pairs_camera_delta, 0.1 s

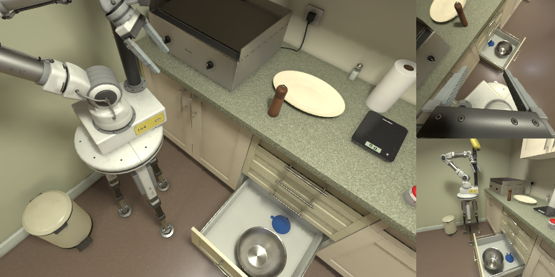R -140 -232 731, 51 53 67, -20 84 -51, 80. Camera 1560, 4 -57 -82

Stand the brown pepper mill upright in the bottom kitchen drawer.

position x=+62 y=+11 z=+14 rotation rx=+3.3 ry=+2.8 rz=+4.9
